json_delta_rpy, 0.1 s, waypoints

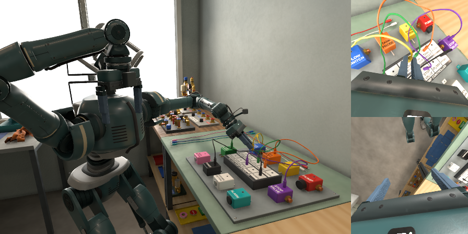R 300 -189 367, 0 0 -100, 0 100 0, 110. L 514 345 118, 71 4 -70, 6 -100 0, 10. Base. Camera 750 -601 519, -54 80 -27, 83 55 -3

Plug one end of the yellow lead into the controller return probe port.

{"right": {"position": {"x": 0.1, "y": 0.1, "z": -0.5}}, "left": {"position": {"x": -0.6, "y": -0.9, "z": -10.3}, "rotation": {"roll": -0.1, "pitch": 0.3, "yaw": -0.1}, "grip": 0.00}, "base": {"forward": -0.2, "left": 0.0, "turn_left": 0.0}}
